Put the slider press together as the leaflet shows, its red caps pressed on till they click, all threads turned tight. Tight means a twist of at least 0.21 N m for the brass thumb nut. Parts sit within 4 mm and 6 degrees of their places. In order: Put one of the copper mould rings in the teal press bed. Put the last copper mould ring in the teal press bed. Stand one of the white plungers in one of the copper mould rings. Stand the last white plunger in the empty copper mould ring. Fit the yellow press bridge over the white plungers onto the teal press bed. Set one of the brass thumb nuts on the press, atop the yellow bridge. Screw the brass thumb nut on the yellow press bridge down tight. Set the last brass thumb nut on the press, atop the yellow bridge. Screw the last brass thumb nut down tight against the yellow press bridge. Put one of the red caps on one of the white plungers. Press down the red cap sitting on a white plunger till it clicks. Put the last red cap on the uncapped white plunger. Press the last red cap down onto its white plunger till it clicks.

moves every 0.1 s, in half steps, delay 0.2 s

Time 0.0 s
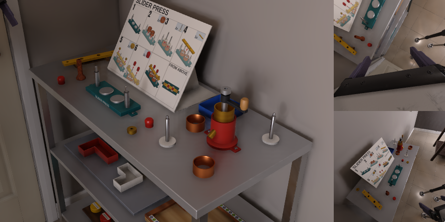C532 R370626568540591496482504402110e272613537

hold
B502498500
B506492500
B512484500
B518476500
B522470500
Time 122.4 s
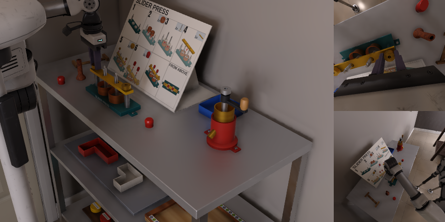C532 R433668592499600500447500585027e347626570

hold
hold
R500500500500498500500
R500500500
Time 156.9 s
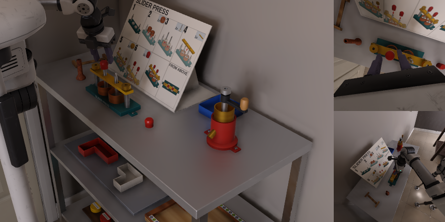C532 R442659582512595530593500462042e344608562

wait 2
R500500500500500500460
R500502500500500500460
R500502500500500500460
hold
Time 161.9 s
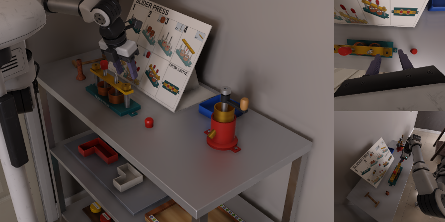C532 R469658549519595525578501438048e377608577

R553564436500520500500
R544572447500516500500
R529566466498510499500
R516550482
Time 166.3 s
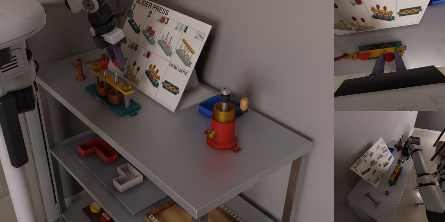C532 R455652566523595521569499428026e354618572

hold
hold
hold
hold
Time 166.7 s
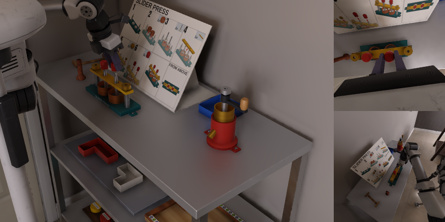C532 R454656567522595521569500427026e354620572

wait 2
R500508500
R500518500
R500524500
R500524500
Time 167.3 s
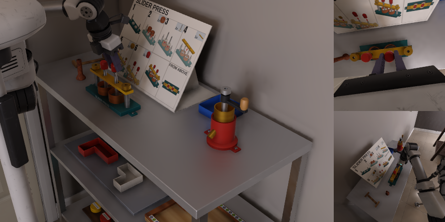C532 R454658567522595521569500427026e353621572

R501516498
hold
hold
R500502500500500500516
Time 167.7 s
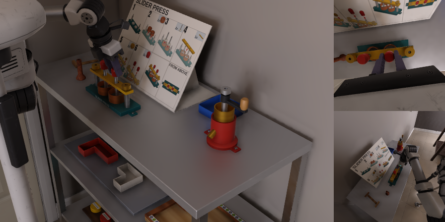C532 R454661567522595521569500428026e353622573

hold
hold
hold
R500496500
R500484500
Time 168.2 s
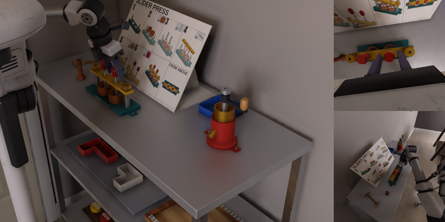C532 R454662567522595521569500428042e353622573

R502472501
R502468501
R500472500500500500460
R502482504500500500460
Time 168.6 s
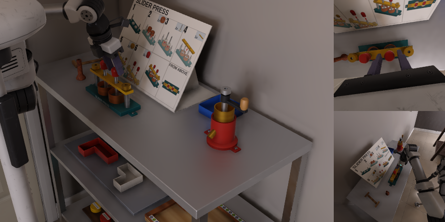C532 R454658567522595521569500428042e354620572

R507492507500500500460
R506498506500500500467
hold
R500506500
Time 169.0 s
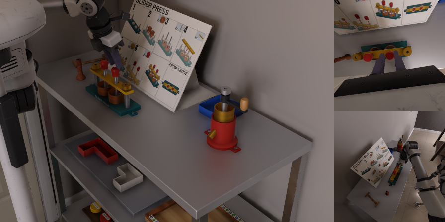C532 R455654568522595521569500428011e355618572

R500512500
R500512500
R500508500
R500508500
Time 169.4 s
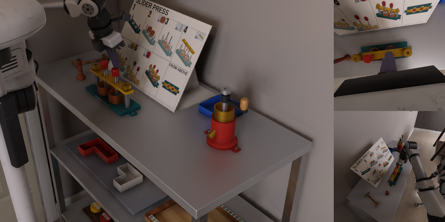C532 R455656568523595521569500427000e354619573

hold
hold
hold
R500514500
R500520500
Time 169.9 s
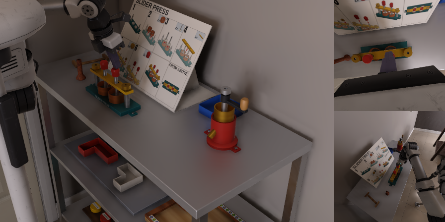C532 R455656568523595522569500428000e354619573

R500526500
R500530500
R500534500
R500538500
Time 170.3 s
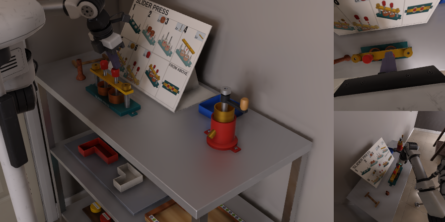C532 R455656568523595523569500428000e354619572

hold
hold
R500524500
R500512500
R500502500
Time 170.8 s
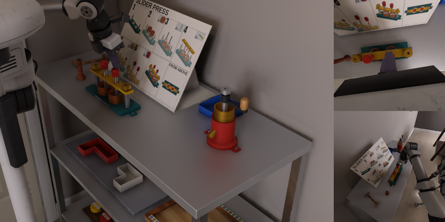C532 R455656568524594523569500428000e354619572

R500492500499500502540
R500490500500500500540
R501494498500500500540
R500500500500500500540
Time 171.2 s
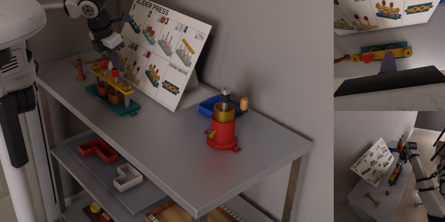C532 R455655568522595522569500428000e355618572

R500502500500500500527
hold
R500500500
hold
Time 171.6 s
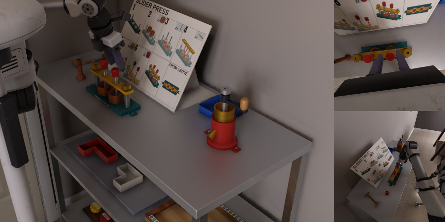C532 R455655568523595522569500428042e355618572

R500502500
R496510495
R493520493
R493530496
R498536499e497524505
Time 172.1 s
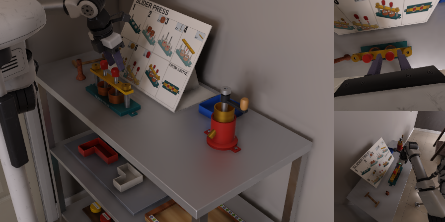C532 R454657567523595522569500428042e354619572

R500526500
hold
hold
R501500498500500500460
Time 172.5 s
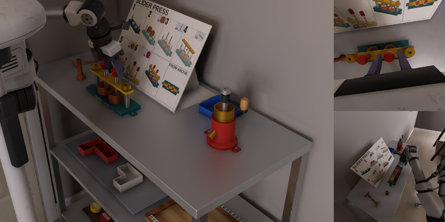C532 R454662567523595522569500428042e353623573

R500500500499500502460
R500500500499500502460
R500500500500500500465
hold
hold
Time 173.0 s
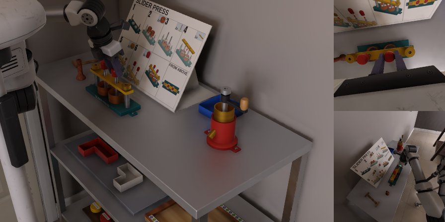C532 R454662567522595521569500428026e354622573

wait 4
R500494500
R500486500
R500484500
R500486500
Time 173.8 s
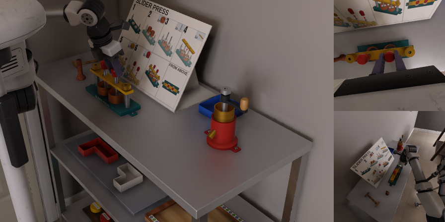C532 R454661567522595522569500428026e354622573

R500492500
hold
hold
hold
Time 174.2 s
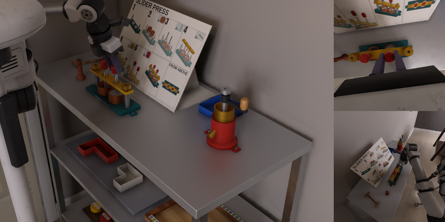C532 R454659567522595522569500428026e354621573

hold
R500508500
R500516500
R500516500
R500510500
hold
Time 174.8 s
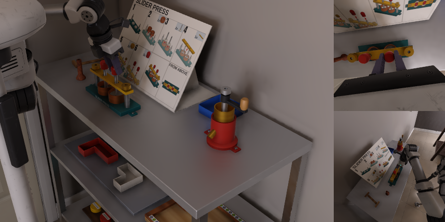C532 R454661567522595521569500428026e354622573

hold
R500500500
hold
R500500500500500500516
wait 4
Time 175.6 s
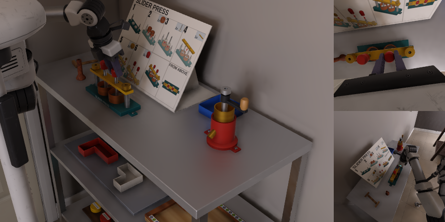C532 R454662567522595522569500428026e353622573

hold
hold
hold
R500472500
R497444498500500500538
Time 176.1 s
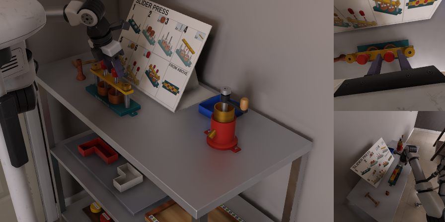C532 R454662567522595522569500428042e353622573

R483430482
R469432463
R458442447
R452454441
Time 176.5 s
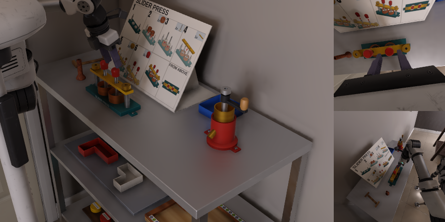C532 R451648563522595522569500428048e352616570

R449462439
R452468441
R462476452
R472482465e489498491
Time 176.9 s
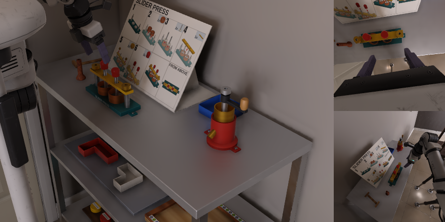C532 R441639551523595522569500428080e345612565

R485490483
hold
hold
hold
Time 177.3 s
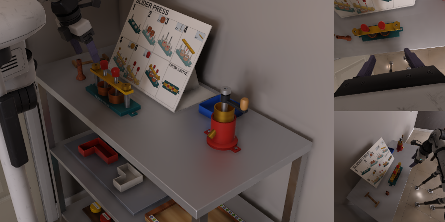C532 R437637546523595522569500428080e344612563

hold
hold
hold
hold
